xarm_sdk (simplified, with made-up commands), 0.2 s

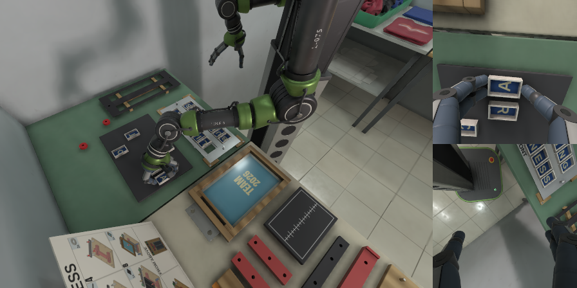R 80 -221 1013, 22 0 -98, 98 0 22, 126, tips 0 -75 146, 12 74 147, -12 74 147. L 407 237 876, 0 0 -100, 88 48 0, 52, tips 0 35 145, 12 -35 146, -12 -35 146. Base. Camera 300 590 1534, -14 -57 -81, -98 18 4
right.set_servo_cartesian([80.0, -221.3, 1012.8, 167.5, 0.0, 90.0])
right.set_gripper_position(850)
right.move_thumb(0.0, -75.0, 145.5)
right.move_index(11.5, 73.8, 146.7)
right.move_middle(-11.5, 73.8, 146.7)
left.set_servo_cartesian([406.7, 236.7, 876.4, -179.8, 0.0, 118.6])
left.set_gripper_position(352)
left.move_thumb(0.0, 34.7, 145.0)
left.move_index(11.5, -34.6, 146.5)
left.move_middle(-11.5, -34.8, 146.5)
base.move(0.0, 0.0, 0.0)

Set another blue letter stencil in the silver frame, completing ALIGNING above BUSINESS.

right.set_servo_cartesian([80.1, -221.3, 1012.8, 167.5, 0.0, 90.0])
right.move_thumb(0.0, -74.8, 145.6)
right.move_index(11.5, 73.6, 146.8)
right.move_middle(-11.5, 73.6, 146.8)
left.set_servo_cartesian([406.7, 236.8, 876.4, -179.9, 0.0, 118.6])
left.set_gripper_position(242)
left.move_thumb(0.0, 27.3, 144.5)
left.move_index(11.5, -29.1, 146.1)
left.move_middle(-11.5, -29.2, 146.0)
base.move(0.1, 0.2, 0.0)
